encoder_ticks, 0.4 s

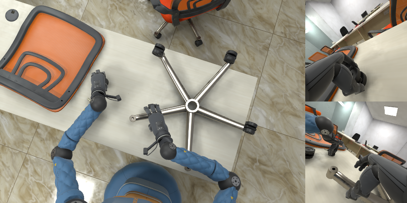R joints 75 13 -75 106 23 -65 66, 550 121 111, 19 35 -92, 84 42 34, 72, tips 17 3 124, 28 91 125, 6 91 125, -17 92 121. L joints 44 39 -24 96 9 -80 53, 658 407 30, 17 10 -98, -83 -52 -20, 40, tips 17 -14 124, 25 -67 124, 6 -75 124, -15 -69 121. Torso joints 231. Camera 458 68 1300, 14 5 -99, 32 -95 0
2904,2195,1196,3251,2314,1310,2804,72,17,3,124,28,91,125,6,91,125,-17,92,121,2544,2492,1770,3144,2152,1139,2647,40,17,-14,124,25,-67,124,6,-75,124,-15,-69,121,231

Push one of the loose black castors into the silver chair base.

2886,2188,1188,3234,2292,1326,2807,64,17,6,124,28,87,125,6,86,125,-17,87,121,2560,2495,1777,3162,2161,1113,2637,25,19,-52,113,24,-51,119,6,-61,121,-14,-63,119,231
